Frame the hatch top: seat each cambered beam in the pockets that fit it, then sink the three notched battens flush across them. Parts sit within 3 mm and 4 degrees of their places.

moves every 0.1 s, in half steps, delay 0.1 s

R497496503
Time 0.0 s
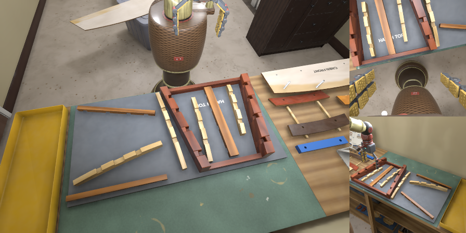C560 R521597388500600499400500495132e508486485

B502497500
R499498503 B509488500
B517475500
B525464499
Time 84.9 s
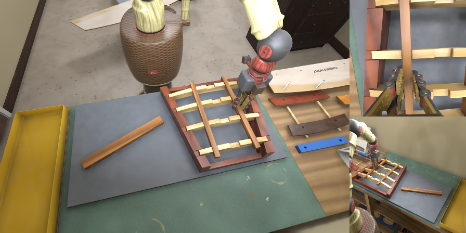C560 R567648348499600498403499478017e513518417

R498504501
hold
hold
R499496503500500500500
hold
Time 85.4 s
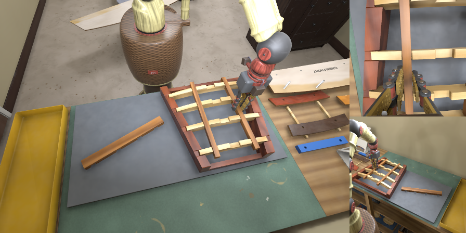C560 R567649348499600499403499478017e514519416

hold
hold
R496496502500500500519
hold
hold
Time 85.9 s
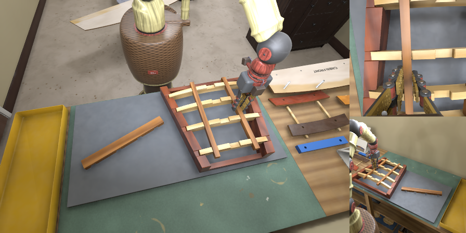C560 R567649348499600499403499478017e513519417

hold
hold
R499496503
hold
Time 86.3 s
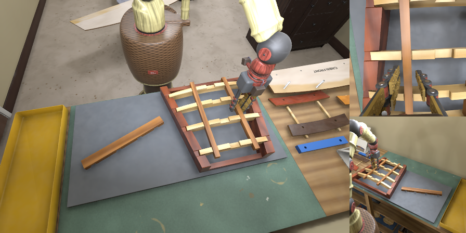C560 R567649348499600499403499478036e513519417

hold
R497492503
R497482503
R496468502497502499500
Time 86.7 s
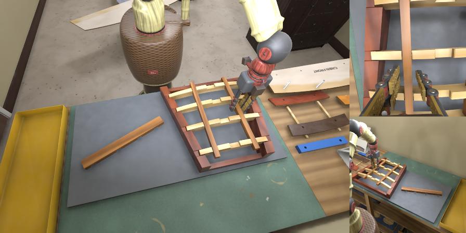C560 R567648348499600499403499478036e513519417

R489456500
R475456497500506500500
R451472490500514500500
R425490481500522500520
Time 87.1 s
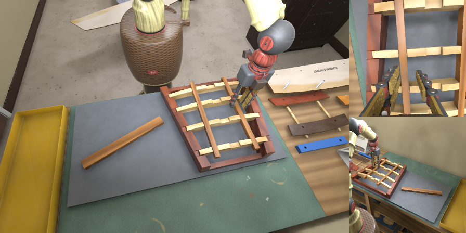C560 R564640347499600498402499481036e510514419

R406496476500528500500
R397496475500530500500
R393496477500532500500
R393498477500532500500
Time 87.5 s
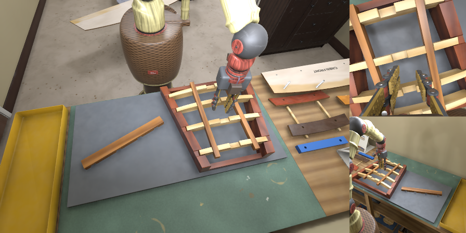C560 R544640342499600498400499502037e501511418

R394498474500530500500
R396498473500530500500
R395496476500532500500
R395496476500532500500
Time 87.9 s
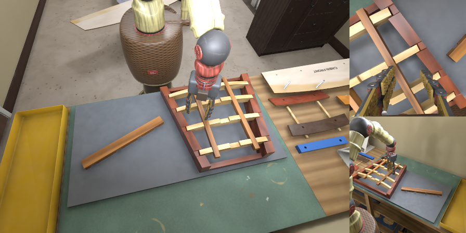C560 R522641336500600499403500525056e491509417

R395496476498530501500
R394498474499530503500
R394498474501532502500
R396498473500532500500
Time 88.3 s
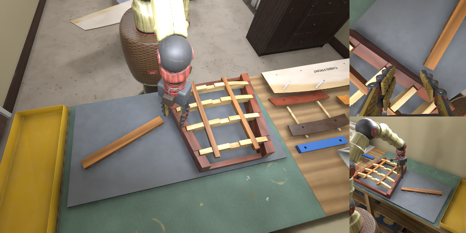C560 R499641330500600499412501547056e481509415

R396498473500530500500
R395496476500530500500
R395496476500532500500
R396500473498530501500
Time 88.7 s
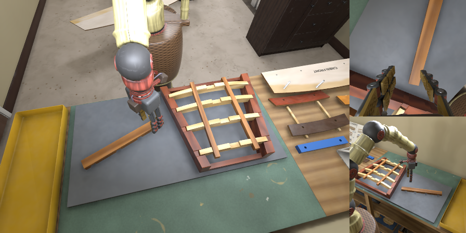C560 R477641324501600500425501566056e472510411

R399512475499530503500
R412522480501526502500
R437524485500518500500
R462520492498510501500
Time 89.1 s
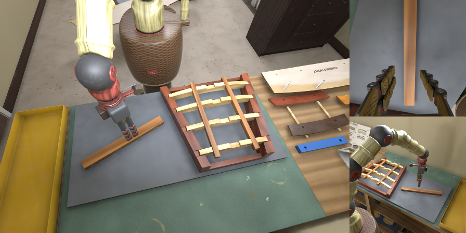C560 R457644318501600500440501580056e462514406

R484510498
hold
hold
R502496504500500500500
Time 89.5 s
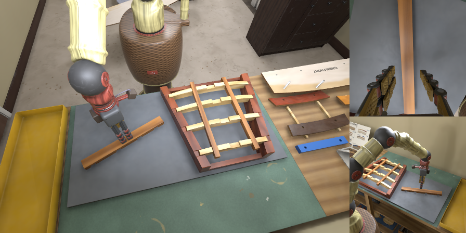C560 R454646317501600499442502582056e460516404

hold
R498500501
R498508501501500502500
R498520501
